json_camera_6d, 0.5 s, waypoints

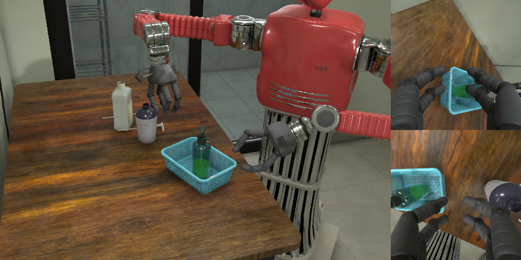R -96 -68 1327, 8 92 39, -65 -24 72, 26, tips 19 -21 146, 18 21 146, -18 21 147, -18 -21 146. L 126 74 1120, -87 45 22, -44 -90 9, 36, tips 19 26 146, 18 -26 146, -18 -26 146, -18 26 147. Camera 784, 3 -86 -51
{"right": {"position": [-0.096, -0.068, 1.327], "rotation": [-0.754, 0.312, -0.579, -0.652, -0.243, 0.718], "gripper": 0.026, "thumb": [0.019, -0.021, 0.146], "index": [0.018, 0.021, 0.146], "middle": [-0.018, 0.021, 0.147], "ring": [-0.018, -0.021, 0.146]}, "left": {"position": [0.126, 0.074, 1.120], "rotation": [-0.234, 0.015, -0.972, -0.436, -0.895, 0.092], "gripper": 0.036, "thumb": [0.019, 0.026, 0.146], "index": [0.018, -0.026, 0.146], "middle": [-0.018, -0.026, 0.146], "ring": [-0.018, 0.026, 0.147]}}

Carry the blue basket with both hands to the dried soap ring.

{"right": {"position": [-0.096, -0.067, 1.328], "rotation": [-0.754, 0.311, -0.579, -0.652, -0.243, 0.718], "gripper": 0.025, "thumb": [0.019, -0.021, 0.146], "index": [0.018, 0.021, 0.146], "middle": [-0.018, 0.021, 0.146], "ring": [-0.018, -0.022, 0.146]}, "left": {"position": [0.126, 0.075, 1.119], "rotation": [-0.234, 0.015, -0.972, -0.436, -0.895, 0.092], "gripper": 0.036, "thumb": [0.019, 0.026, 0.146], "index": [0.018, -0.025, 0.146], "middle": [-0.018, -0.026, 0.146], "ring": [-0.018, 0.026, 0.147]}}
